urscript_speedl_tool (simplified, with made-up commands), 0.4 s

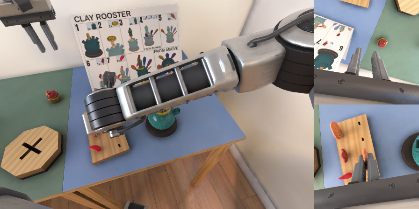R -126 377 251, -22 86 47, 92 3 38, 6. L -319 237 420, 0 100 0, -92 0 -40, 22. Base. Head 13 50. Camera 470, 0 77 64, 100 0 0

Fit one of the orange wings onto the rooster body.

right: speedl(in_tool([-0.072, 0.125, -0.126, 0.24, 0.19, 0.58]), a=5)
right: rq_move(254)
left: speedl(in_tool([0.000, 0.000, 0.000, 0.00, 0.00, 0.00]), a=5)
left: rq_move(203)
set_base([0.000, 0.000, 0.000])
set_head([0.00, 0.00])
